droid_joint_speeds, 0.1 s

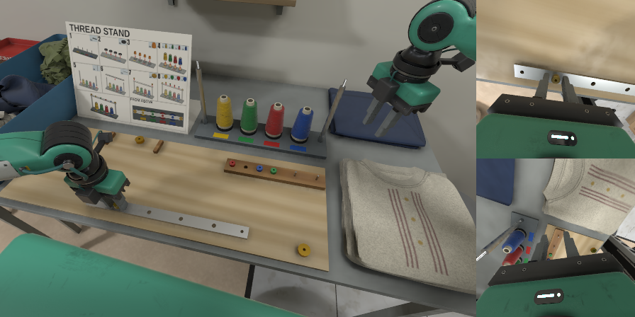R joints 110 40 -102 102 106 -87 118, 573 -165 205, 0 1 -100, -85 -52 0, 32. L joints 86 93 -101 143 -102 82 -126, 318 397 31, 0 0 -100, 6 -100 0, 27. Torso joints 549. Base. Head 15 50. Camera 128 38 538, 62 15 -77, 25 -97 1

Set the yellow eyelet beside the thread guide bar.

[0.00, 0.00, 0.00, 0.00, 0.00, 0.00, 0.00, 0.71, 0.00, 0.00, 0.00, 0.00, 0.00, 0.00, 0.00, 0.71, 0.000, 0.000, 0.000, 0.00, 0.00, 0.00]
